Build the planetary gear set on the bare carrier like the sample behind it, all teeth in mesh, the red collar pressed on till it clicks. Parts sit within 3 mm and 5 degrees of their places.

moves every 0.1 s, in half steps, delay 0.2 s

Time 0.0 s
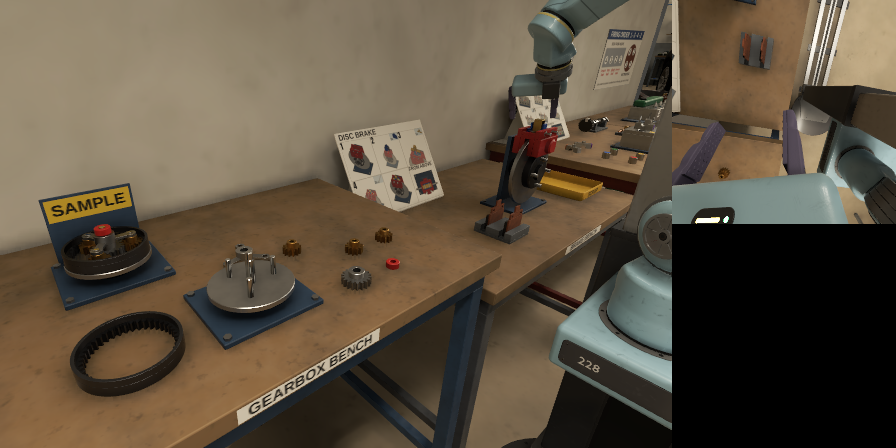C525 R623541476531589533587488452072e632464387

hold
B505500500
B518500500
B532500500
B538500500
B534500500
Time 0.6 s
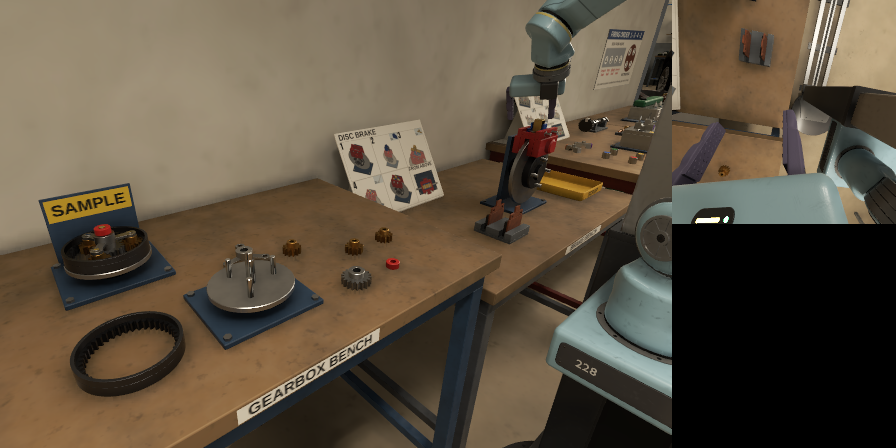C525 R618541471531589533587488452072e626464383

B520500500
hold
hold
hold
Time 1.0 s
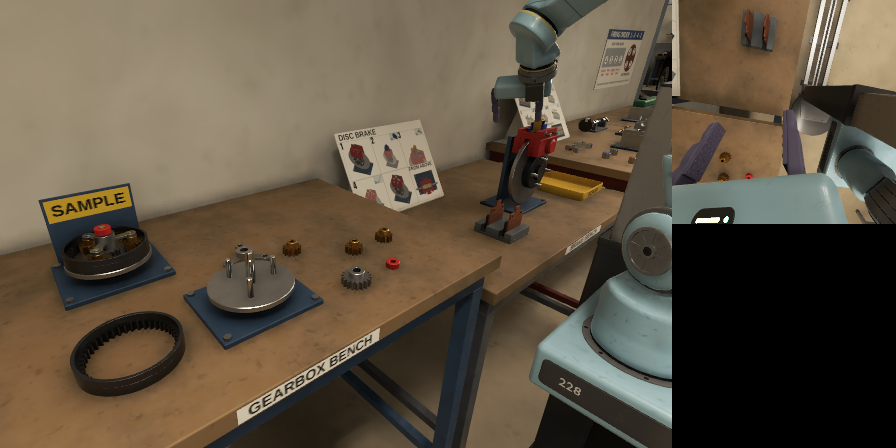C525 R610541465531589533587488452072e618464376

hold
hold
hold
hold
R499502502
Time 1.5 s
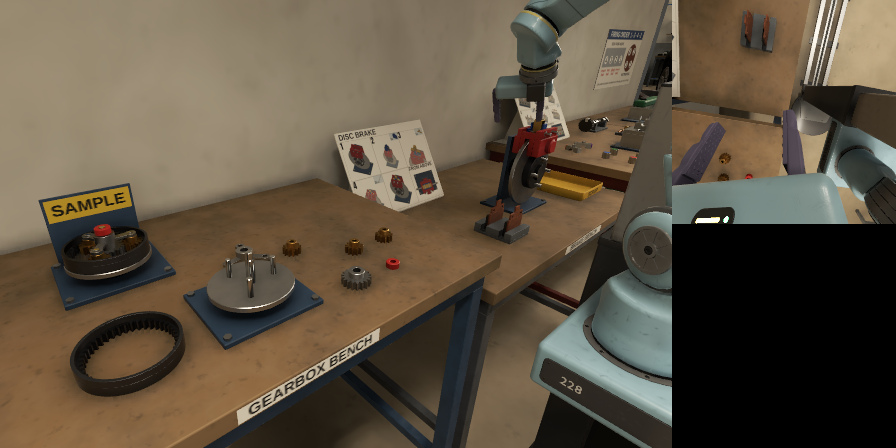C525 R611541465531589533587488452072e619464377

R495504506502498499500
R494504508502496499500
R493506511502496499500
R490508514504496501500
R486508517504494501500
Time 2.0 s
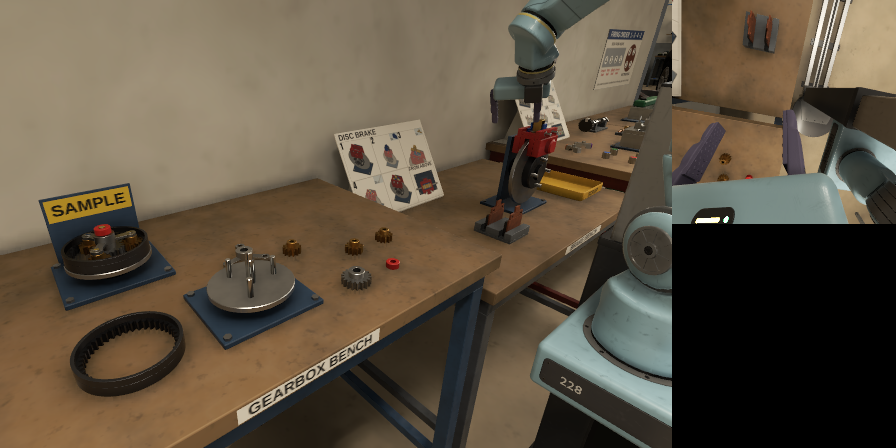C525 R609542467530589535588488453072e618464378

R484510517506492500500
R483512520506492500500
R479514521506492500500
R474514525506490500500e484504517
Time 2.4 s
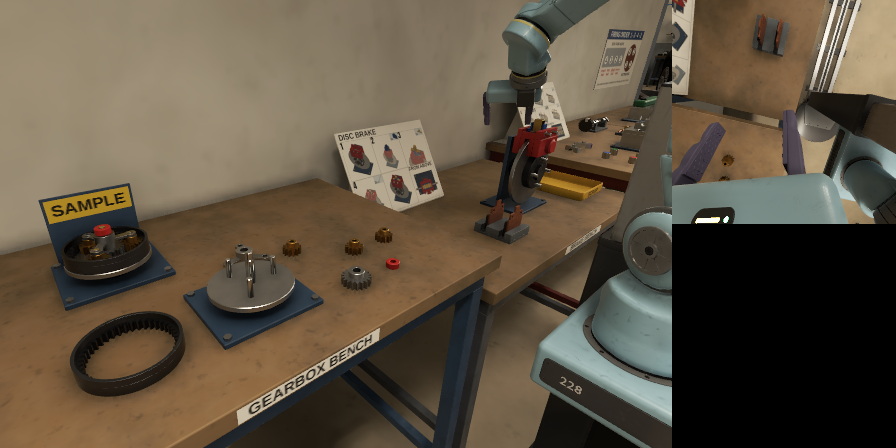C525 R606544471528587540590491457072e617465381

R470516526508488500500e480504517
R466516525508486500500e480504517
R466518525508486500500e481506518
R461518524509486501500e479506519
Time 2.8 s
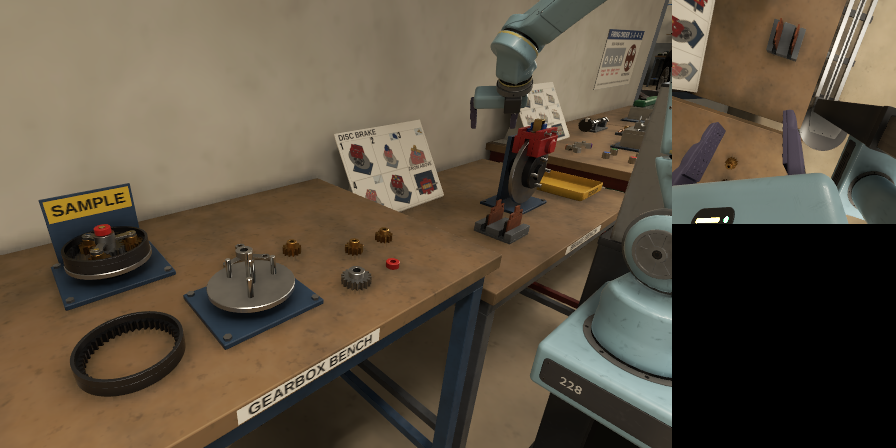C525 R599547476524585547593492465072e613466385

R456520522509484501500e476506518
R452522521509482501500e472508517
R446522521509482501500e469510516
R443522517509482501500e465510515
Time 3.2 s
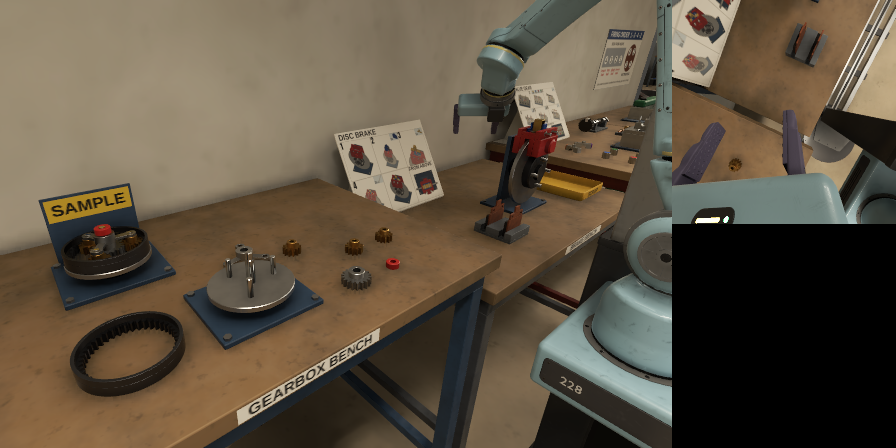C525 R590552481518582555597495476072e608467389

R440522516509480501500e462510512
R435522512509478503500e461510508
R431522506509476503500e458510506
R430520503507476502500e457512503
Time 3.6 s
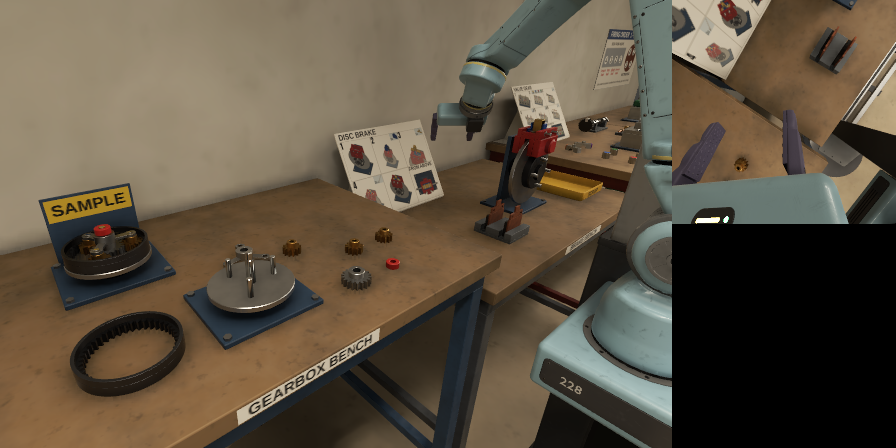C525 R576557484508578562600498490072e600470392

R427522499507474502500e454514499
R427520493507474504500e452514494
R425520487506474505500e451514490
R423520482505474503500e450516486
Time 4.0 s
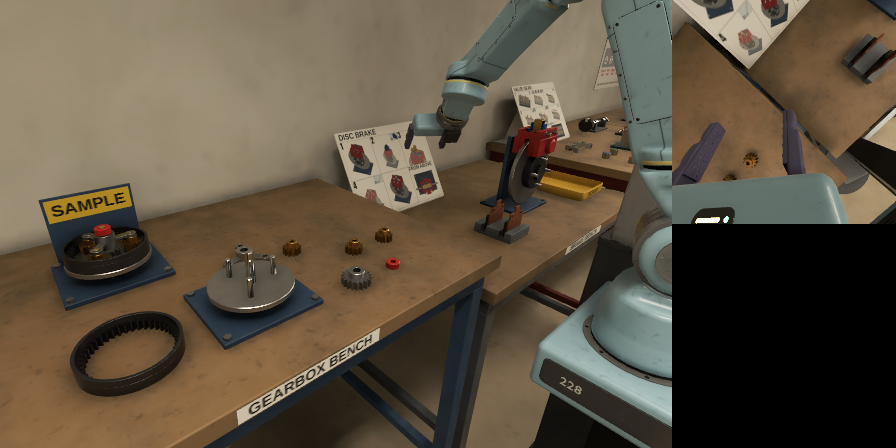C525 R560561484494575566600500509072e590473392

R424518477504472501500e451516482
R424516471502472501500
R423514467503472503500
R426514464503472503500
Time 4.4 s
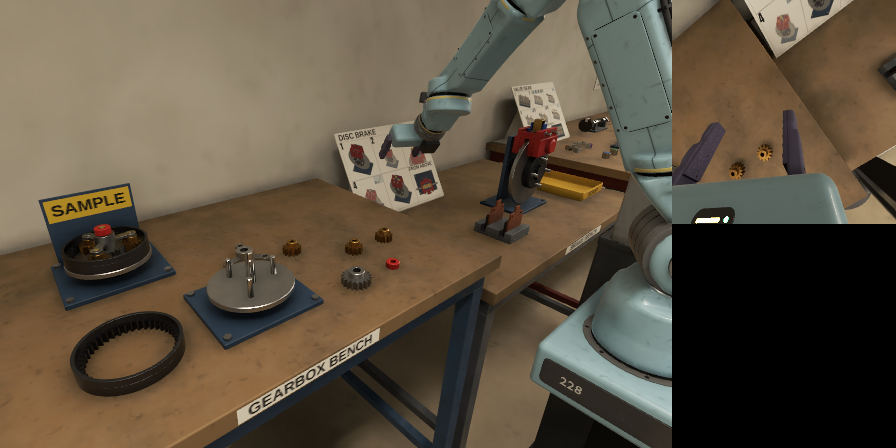C525 R543566479479573565595501530072e579476388

R428514455501472502500e454518466
R434512453500474500500e460516464
R437510450500472500500e460518458
R438508446500472500500e461518455
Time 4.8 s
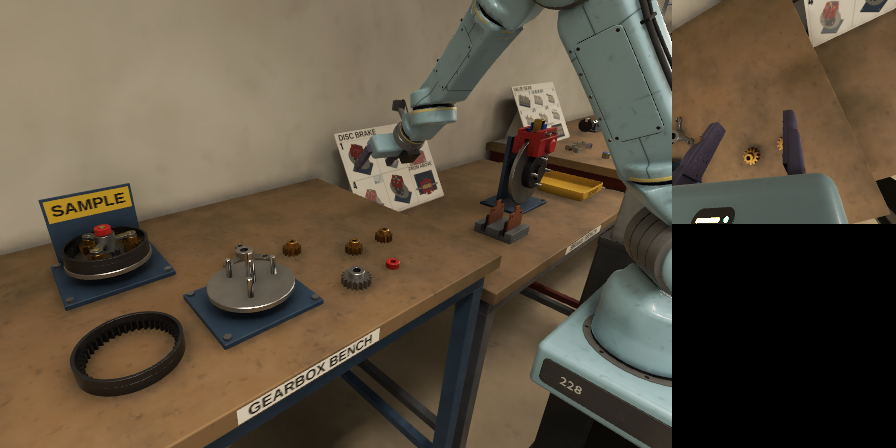C525 R528568469465572560587502549072e569480380

R441508443499474498500e465518454
R447506443498476499500e470516455
R451506442498476499500e473518454
R457504442498476499500e477516453
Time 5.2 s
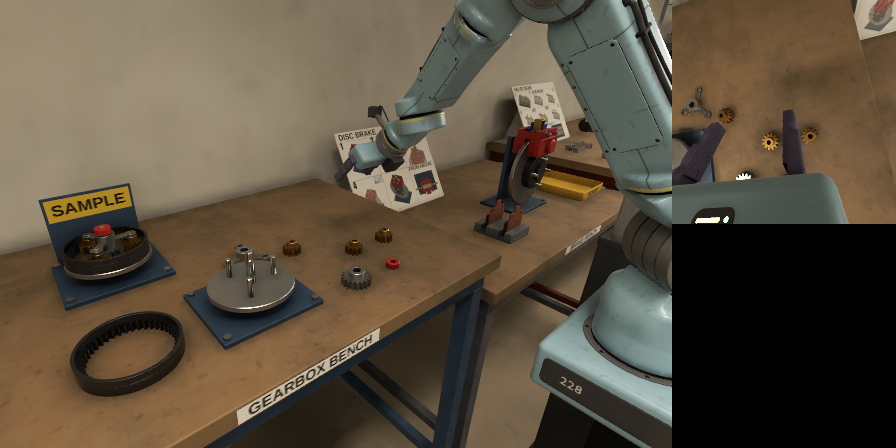C525 R515570457454572551575501566072e561483370

R461504441499476496500e479516452
R465502442499478496500e484516453
R469502445497480497500e487514456
R471500446497482497500e489514455
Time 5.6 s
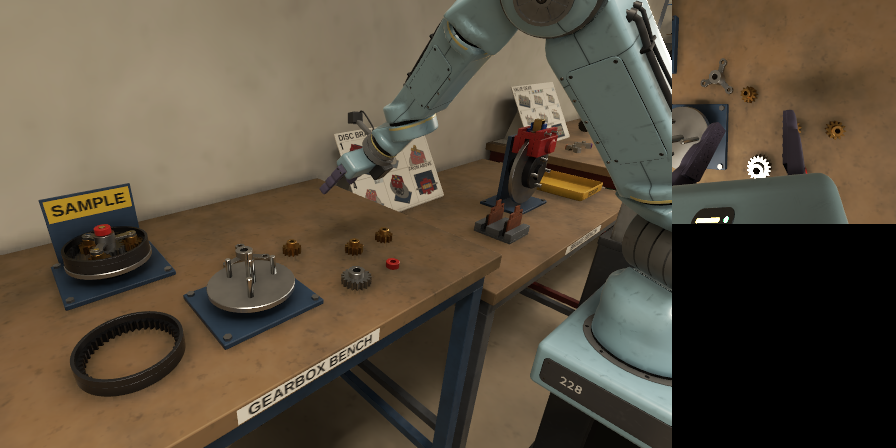C525 R506571443447574542563501578072e557487359

R476500449499484496500e492512459
R481500451499484496500e495512462
R482500453497486497500e495512464
R485500458499488496500e496510468
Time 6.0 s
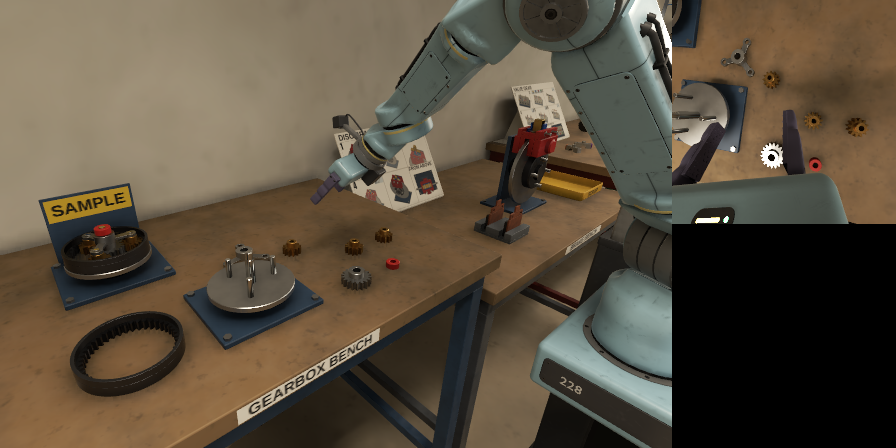C525 R501571432444576533552500586072e555490350

R489498464499488496500e498508471
R491498469499490498500e499508475
R492498475499492498500e500508479
R495500476499494498500e499506484
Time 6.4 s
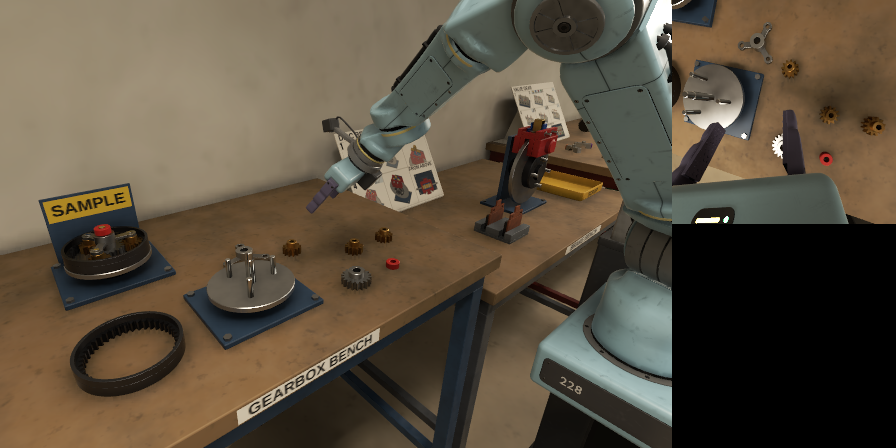C525 R498570424444578528544500590072e555492344

R495500485499496498500e498504488
R497500489499496498500e500504492
R498500494e501502496
Re499500498
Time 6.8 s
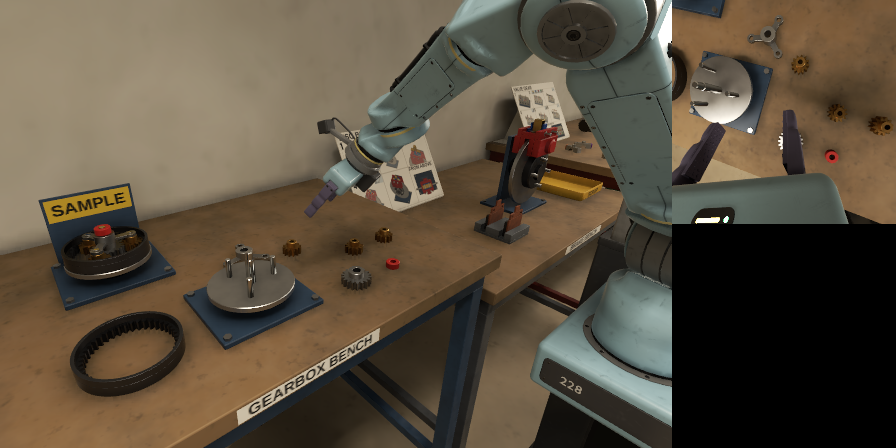C525 R497570420444579525540500591072e555493341

hold
hold
R504502499500500500478
R516518497
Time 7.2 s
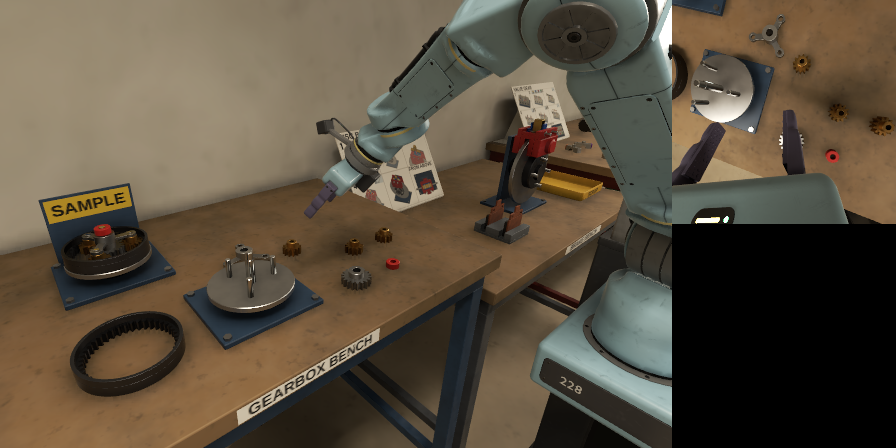C525 R497570419444579525540500592072e555493340

R530536495501498502500
R538558495
R542574494501498502500e467532502
R542580494501498502500e457544503
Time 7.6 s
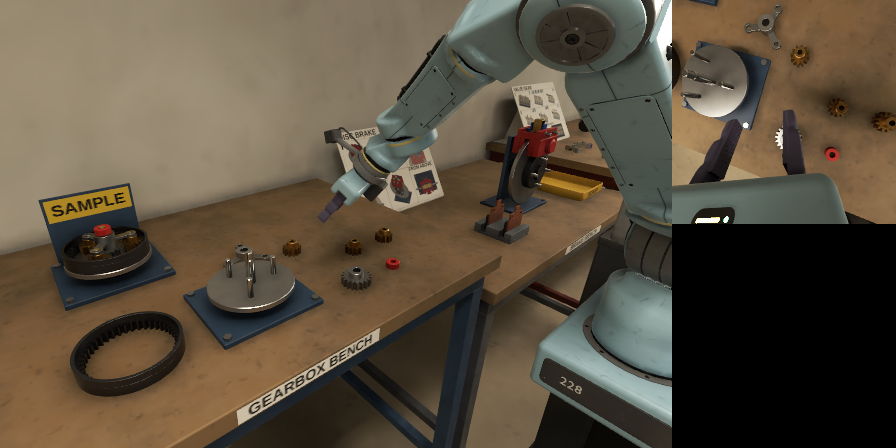C525 R503578419443578525539500592050e553494341

R540578494501496502500e456546507
R541564496
R536546493
R524526495
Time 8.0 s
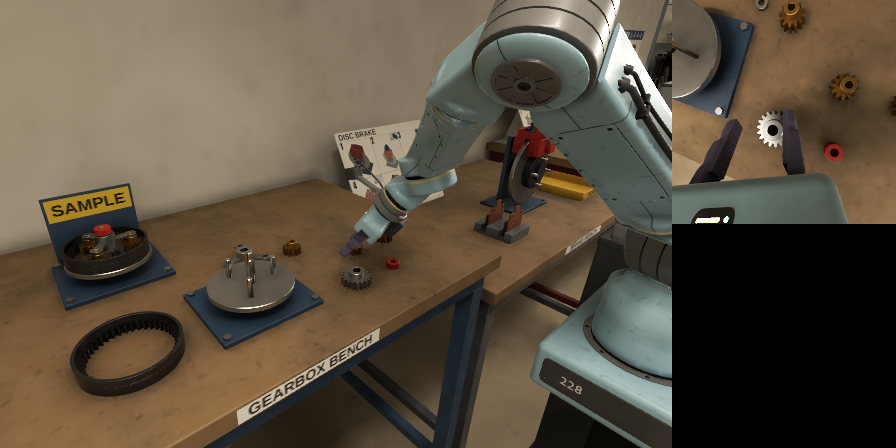C525 R512594418442578524538500593050e544503342

hold
hold
hold
R491512490
R486526481
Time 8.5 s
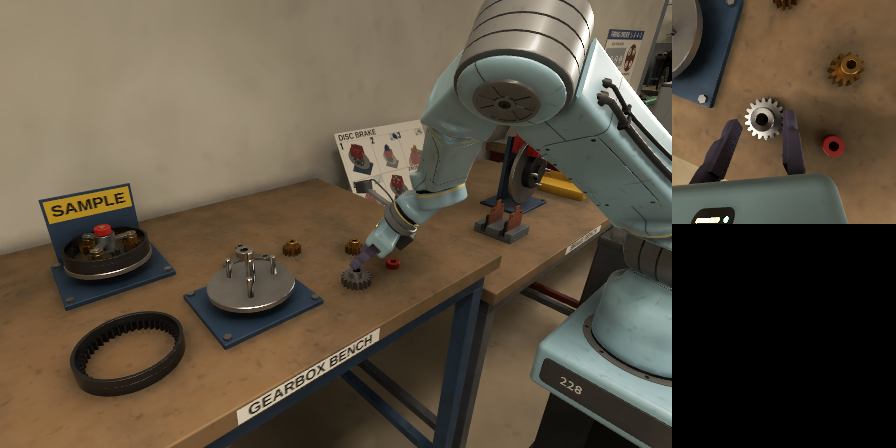C525 R515597417442578524538500593050e543505343

R489530485
R496526493
R499516498
hold
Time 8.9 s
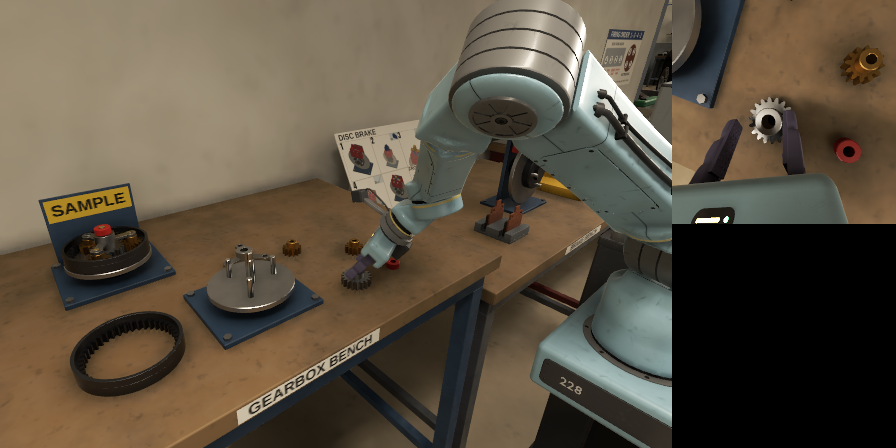C525 R513602414442578524538500593050e540510341

R500500500
R500500500500500500460
R500500500500500500460
R500500500500500500460
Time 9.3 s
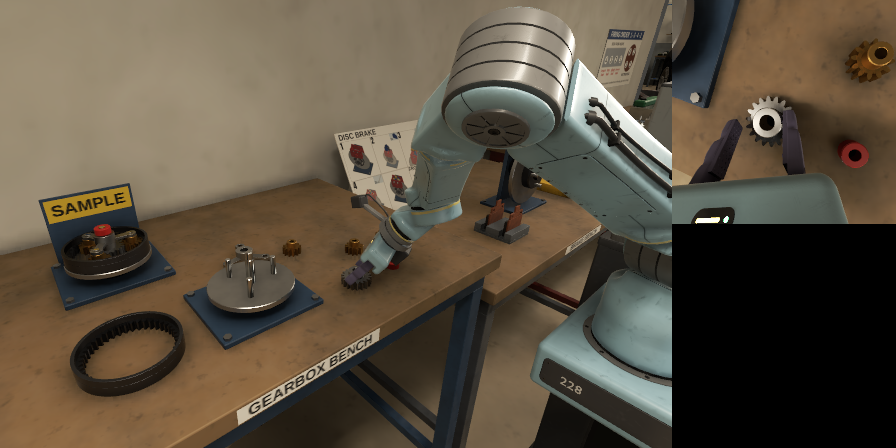C525 R513604414442578524538500593050e539511341

R500500500500500500460
R500500500500500500468
hold
hold
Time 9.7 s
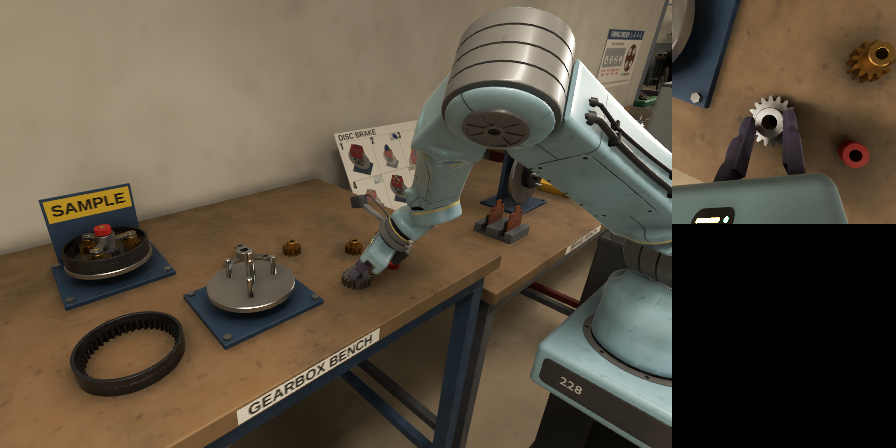C525 R513604414442578524538500593031e539511341

hold
R496476499
R487452498500496500500
R467440489501490502500
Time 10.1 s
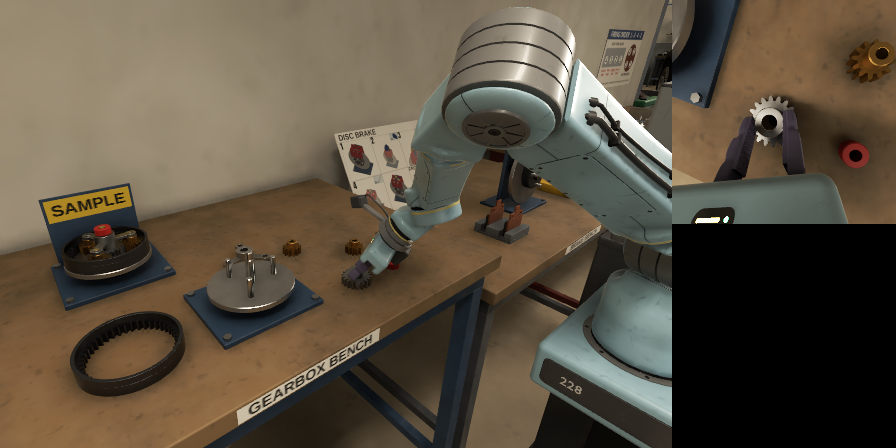C525 R513603414442578524537500593031e541509340

R444434481501488502500e537460485
R430438475500484500500e532468488
R423442473500482500500e526474496
R419448474498480501500e516482504
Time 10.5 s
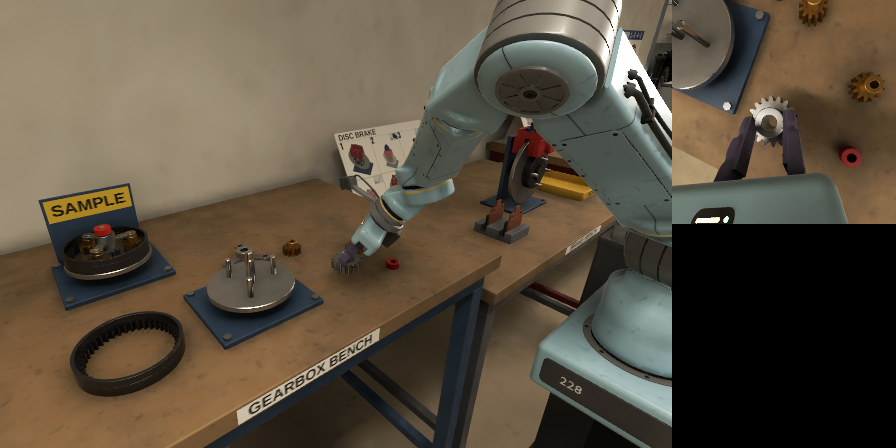C525 R504590411440577520530500595031e548500338

R418450473498478501500
R417454473501480502500
R417460473501480502500
R414466472500482500500
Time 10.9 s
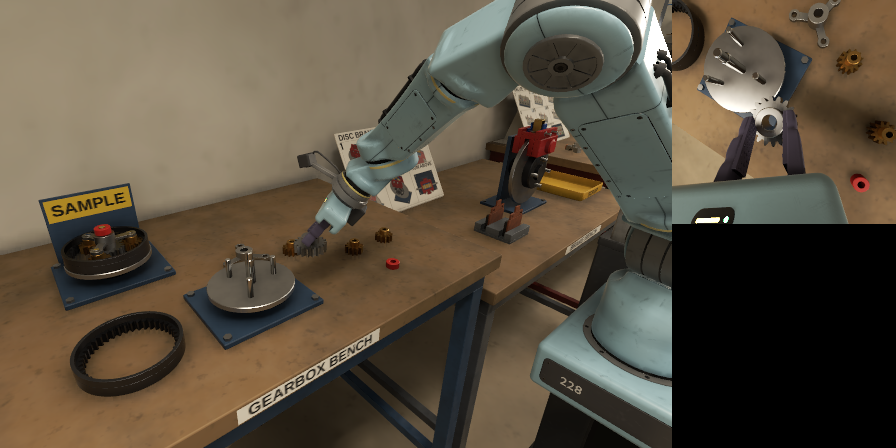C525 R486579405438578509515500599031e550498339

R419476474500484500500
R437494477501488502500
R459510488499492502500
R481510493
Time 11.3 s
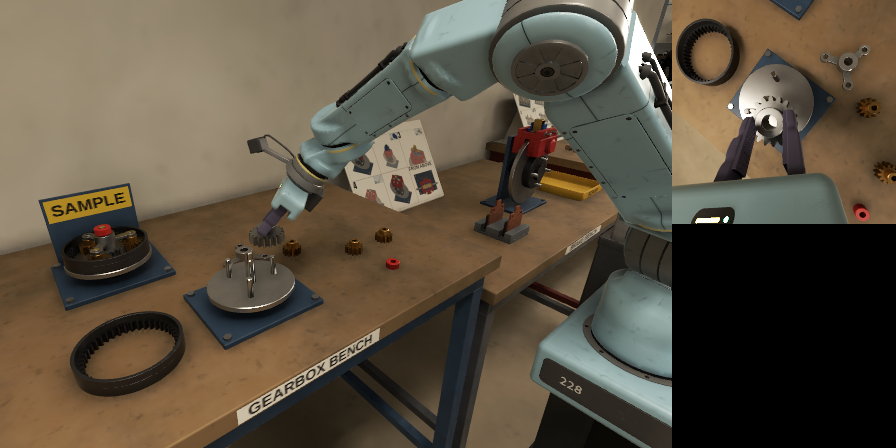C525 R468573399437578502502500600031e547501341

hold
hold
R500498500
R500500500
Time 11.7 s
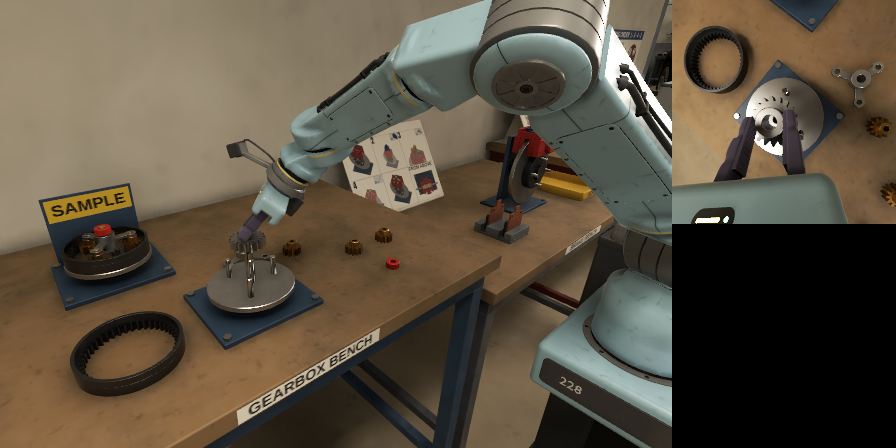C525 R464575397436577500500500600031e545503341

R502510499
R502520499499500498500e491514492
R502524499
R500524500
R502522501
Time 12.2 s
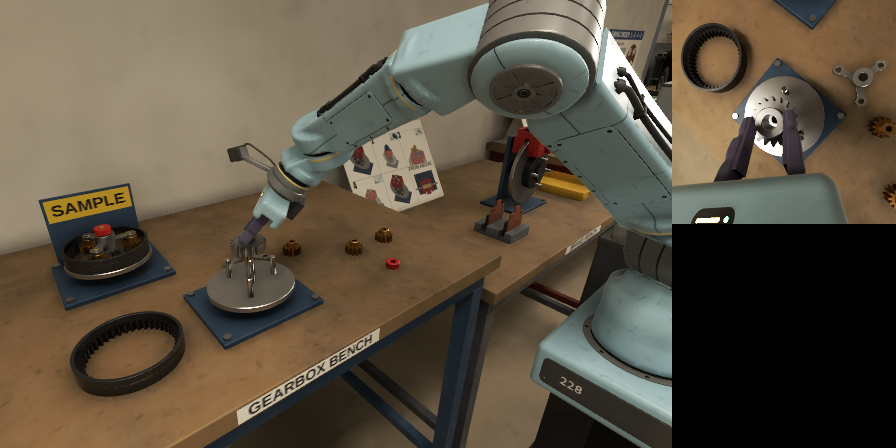C525 R464578397437578500500500600031e544505341

R502522499
R502532499
R500544500
R500542500
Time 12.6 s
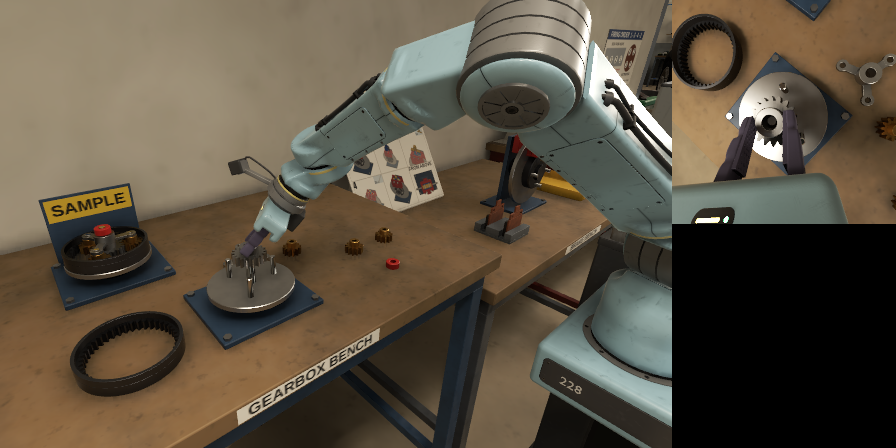C525 R464584397437578500500500600031e541508341

R502532499
R502520499
R502512499
hold
